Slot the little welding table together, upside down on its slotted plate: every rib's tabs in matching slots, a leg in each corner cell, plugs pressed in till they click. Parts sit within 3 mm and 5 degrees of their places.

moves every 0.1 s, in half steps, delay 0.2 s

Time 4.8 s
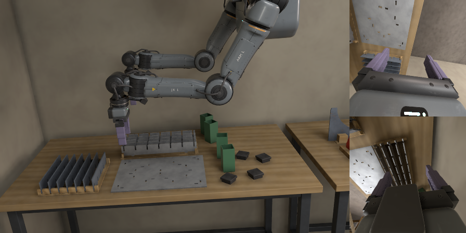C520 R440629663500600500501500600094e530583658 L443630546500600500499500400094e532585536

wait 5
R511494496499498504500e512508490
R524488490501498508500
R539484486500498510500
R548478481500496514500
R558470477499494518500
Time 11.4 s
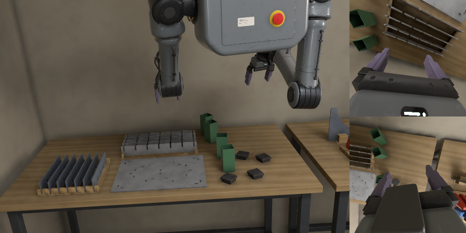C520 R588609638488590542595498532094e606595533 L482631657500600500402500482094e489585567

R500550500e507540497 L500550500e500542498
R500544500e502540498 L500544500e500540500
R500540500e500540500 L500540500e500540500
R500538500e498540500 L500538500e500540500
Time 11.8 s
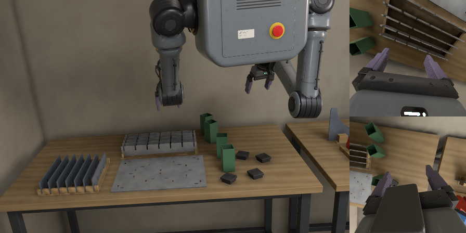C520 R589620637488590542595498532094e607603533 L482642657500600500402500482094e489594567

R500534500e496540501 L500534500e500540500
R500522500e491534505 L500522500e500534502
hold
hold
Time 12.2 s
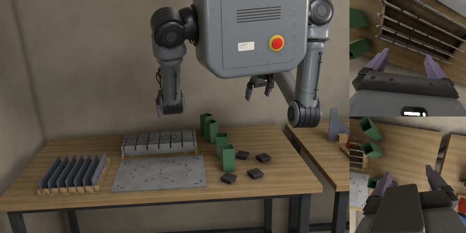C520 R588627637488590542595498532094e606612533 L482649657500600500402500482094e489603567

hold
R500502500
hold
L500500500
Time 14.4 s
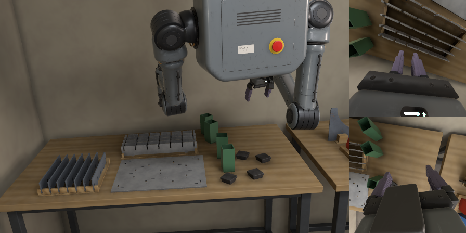C520 R588628637488590542595498532094e605614533 L482644657500600500402500482024e491604569

L492488523510518512500
L491484529514524514500
L493482531515528519500
L494480536517534523500
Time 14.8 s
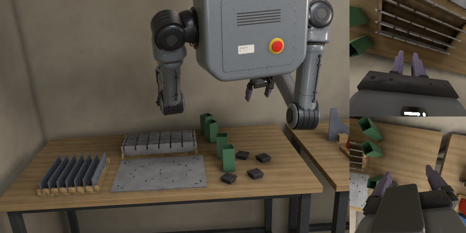C520 R588628637488590542595498532094e605614533 L481642660494600506401494491024e489604569

L498480538516540525500
L502482537516546527500
L509486534515550531500e449494492
L514492528515556533500e445492489
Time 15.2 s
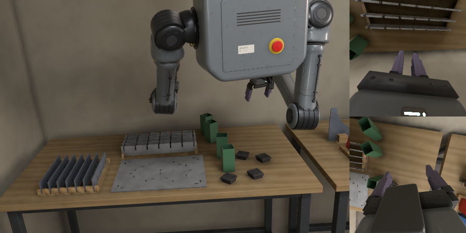C520 R588628637488590542595498532094e605614533 L480638668481596521404477515024e481603570

L521498523513562534500e442486493
L528494527510574538500e441480501
L544480531507590546500e440470511
L561462534505606556500e438458521
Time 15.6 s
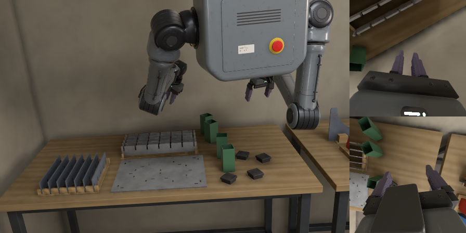C520 R588628637488590542595498532094e605614533 L483636675471586541427452549024e469600568

L570450531504616563500e441448527
L570454517502618567500e445442528
L563468500499616571500e445438526
L549486481497614572500
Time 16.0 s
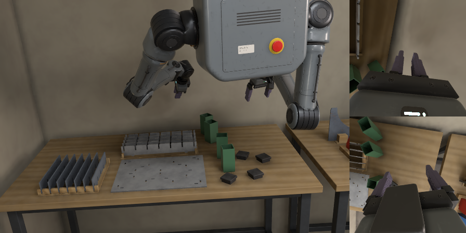C520 R588628637488590542595498532094e605614533 L495629682479573565504434575024e456591573

L534502463492610574500
L516516448488606573500
L498530435485602569500e452432509
L478538424483596566500e453430505
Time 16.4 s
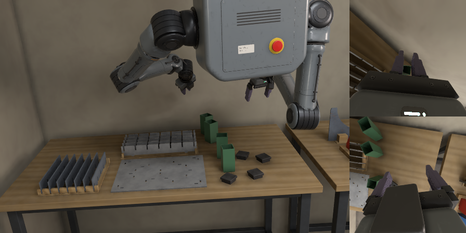C520 R588628637488590542595498532094e605614533 L506625678501570571587465534024e444577577

L459542417480592562500e456434497
L448542409477586555500e461438492
L436538405474580547500e463442488
L430534404471574540500e468446487
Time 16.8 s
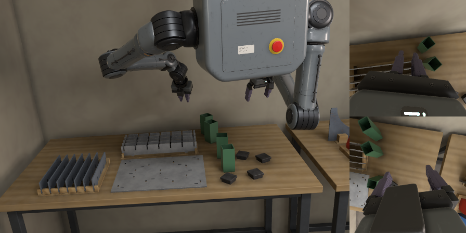C520 R588628637488590542595498532094e605614533 L502634662510582556592513464024e434563578

L428528406472566534500e472450485
L430522408471560528500e474456484
L433516412472554524500e478462484
L440508420475546518500e480466483
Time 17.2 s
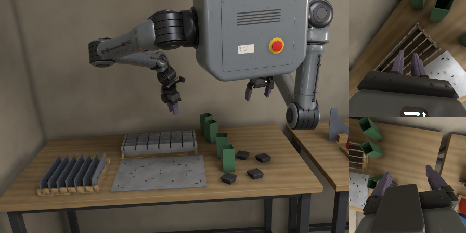C520 R588628637488590542595498532094e605614533 L487641640508594533551525418024e426551574

L447504427476538512500e486472486
L457502437478532509500e490480488
L465500450483526507500e491484491
L474500461487518504500e493484493
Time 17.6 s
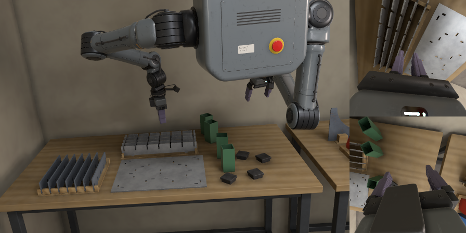C520 R588628637488590542595498532094e605614533 L473644621503599512516511402024e421543570

L482500473489512502500
L490498484494506501500
hold
hold
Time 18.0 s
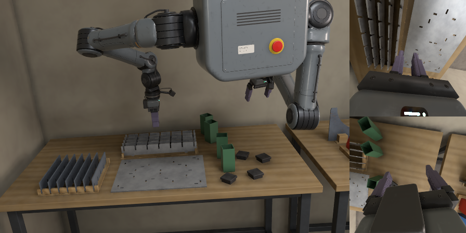C520 R588628637488590542595498532094e605614533 L467644612500600501500501400024e420540568

L500502502
L500512502
L500524500
L500536498
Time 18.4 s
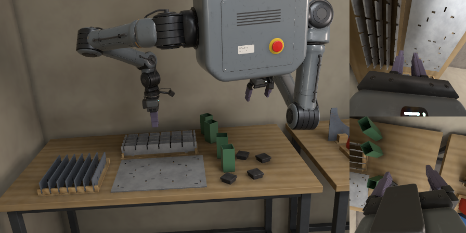C520 R588628637488590542595498532094e605614533 L467644612500600500499500400024e420540567

L502546500
L500554500
L500556500
L500550500
